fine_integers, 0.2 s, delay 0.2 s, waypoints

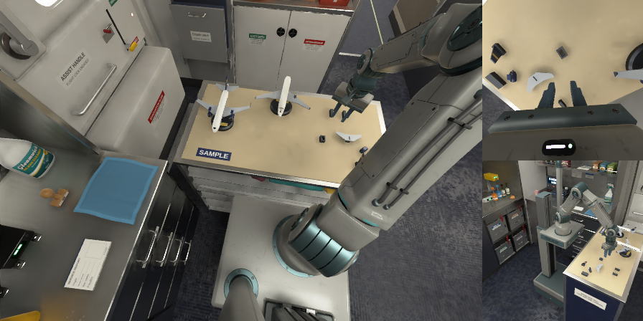R 539 -116 110, 0 0 -100, 47 88 0, 30. Base. Camera -14 162 689, 45 9 -89, 19 -98 0
53871,-11593,10976,7636,30424,-43,2987,0,0,0

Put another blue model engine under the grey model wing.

49278,-19587,7976,10497,29571,0,2987,-3,0,6
